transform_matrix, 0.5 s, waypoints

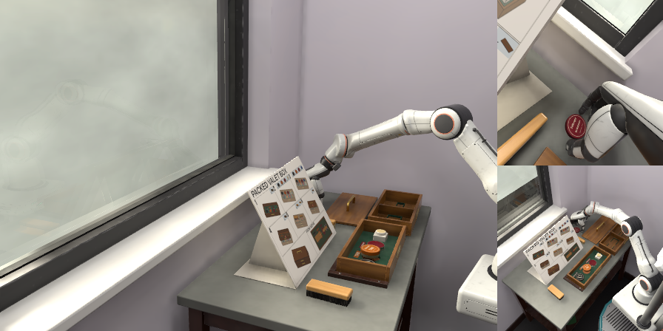R 806 -15 21, -2 5 -100, 92 39 0, 44, tips 21 21 176, 22 111 178, 9 62 106, -14 57 93, -31 56 84. Base. Camera -90 1534 703, 58 -77 -27, -80 -60 1
matrix: -0.392 0.920 -0.016 0.806 0.919 0.392 0.046 -0.015 0.048 0.004 -0.999 0.021; gripper: 0.044; thumb: 0.021 0.021 0.176; index: 0.022 0.111 0.178; middle: 0.009 0.062 0.106; ring: -0.014 0.057 0.093; little: -0.031 0.056 0.084
base: 0.000 0.000 0.000

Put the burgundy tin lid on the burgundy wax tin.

matrix: -0.381 0.924 -0.009 0.805 0.923 0.381 0.047 -0.015 0.047 0.010 -0.999 0.018; gripper: 0.024; thumb: 0.021 0.027 0.176; index: 0.021 0.104 0.178; middle: 0.009 0.061 0.106; ring: -0.015 0.058 0.093; little: -0.030 0.056 0.084
base: 0.000 -0.001 0.000
